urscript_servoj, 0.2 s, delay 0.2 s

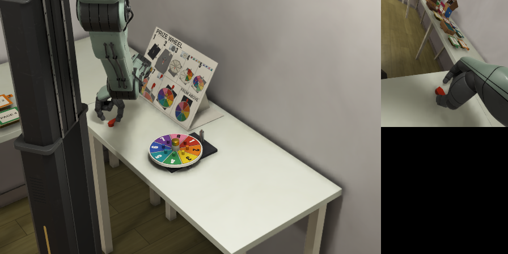R joints -104 27 51 38 -76 -93, -171 487 39, -1 0 -100, -99 -14 1, 24, tips 19 26 148, 20 86 150, 8 52 90, -13 48 79. Torso joints 811. Base. Camera 735 -1331 1367, -25 79 -56, 95 30 0
servoj([-1.8150, 0.4634, 0.8866, 0.6690, -1.3330, -1.6299])
rq_move(202)
set_thumb([0.019, 0.026, 0.148])
set_index([0.020, 0.086, 0.150])
set_middle([0.008, 0.052, 0.090])
set_ring([-0.013, 0.048, 0.079])
set_torso([0.811])
set_base([0.000, 0.000, 0.0000])

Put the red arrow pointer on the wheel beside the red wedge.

servoj([-1.8150, 0.4850, 0.8047, 0.6788, -1.2851, -1.6677])
rq_move(217)
set_thumb([0.019, 0.030, 0.148])
set_index([0.020, 0.080, 0.150])
set_ring([-0.013, 0.049, 0.079])
set_base([0.000, 0.000, -0.0001])
